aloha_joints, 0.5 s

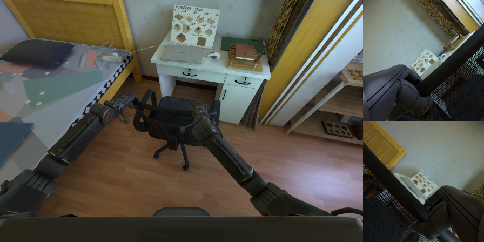R joints 15 14 -39 106 -25 -57 47, 554 -60 928, 51 0 -86, 86 5 51, 3, tips 13 16 104, 17 32 100, 4 32 99, -9 40 52, -19 35 43. L joints 24 41 -33 90 45 -23 2, 613 221 924, 47 -20 -86, -79 34 -51, 2, tips 13 -26 104, 18 -40 103, 4 -40 104, -10 -41 102, -23 -72 92. Torso joints 793. Base. Head 0 54. Camera 117 4 1454, 59 0 -81, 0 -100 0
[0.413, 0.717, -0.574, 1.573, 0.778, -0.406, 0.030, 0.02, 0.013, -0.026, 0.104, 0.018, -0.040, 0.103, 0.004, -0.040, 0.104, -0.010, -0.041, 0.102, -0.023, -0.072, 0.092, 0.260, 0.248, -0.675, 1.842, -0.434, -0.988, 0.818, 0.04, 0.013, 0.016, 0.104, 0.017, 0.032, 0.100, 0.004, 0.032, 0.099, -0.009, 0.040, 0.052, -0.019, 0.035, 0.043, 0.793, 0.000, 0.000, 0.000, -0.001, 0.950]

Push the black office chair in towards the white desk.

[0.412, 0.717, -0.572, 1.570, 0.780, -0.395, 0.029, 0.00, 0.018, -0.059, 0.088, 0.017, -0.025, 0.095, 0.004, -0.031, 0.099, -0.009, -0.034, 0.099, -0.023, -0.072, 0.092, 0.267, 0.244, -0.670, 1.832, -0.435, -0.979, 0.823, 0.00, 0.016, 0.050, 0.091, 0.015, 0.027, 0.097, 0.004, 0.029, 0.096, -0.009, 0.039, 0.051, -0.019, 0.035, 0.043, 0.794, 0.110, -0.025, -0.004, -0.004, 0.949]
